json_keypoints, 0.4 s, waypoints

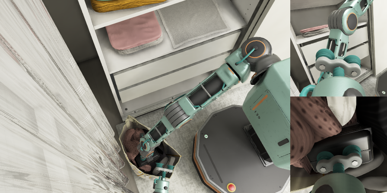R 540 -169 302, 0 1 -100, -99 -14 0, 0. L 503 -34 734, -51 -86 8, -79 42 -44, 40. Camera 598 89 1765, -11 -38 -92, -93 36 -3
{"right": {"points": [539.9, -169.9, 421.9, 550.0, -167.5, 301.9, 530.2, -170.3, 301.8]}, "left": {"points": [564.1, 68.5, 723.8, 479.5, -21.7, 720.7, 526.9, -47.1, 747.3]}}

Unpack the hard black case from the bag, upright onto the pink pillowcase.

{"right": {"points": [514.3, -173.5, 429.8, 524.2, -171.3, 309.8, 504.4, -174.0, 309.8]}, "left": {"points": [564.0, 68.4, 723.8, 479.4, -21.8, 720.7, 526.8, -47.2, 747.3]}}
